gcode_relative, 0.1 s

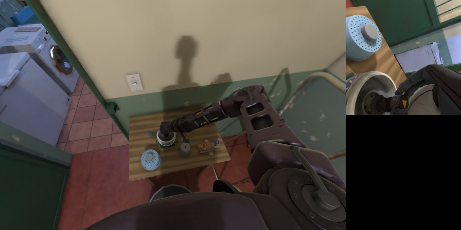R 460 -54 142, 41 -4 -91, 10 99 0, 18, tips 13 24 104, 21 54 106, 6 55 105, -8 34 50, -18 33 45. Base. Head -13 56. Camera 121 -18 797, 55 -12 -82, -22 -98 0

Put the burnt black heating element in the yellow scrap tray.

G91 G1 X2.9 Y-8.2 Z10.2 A0.0 B0.1 C-3.2 S3.0
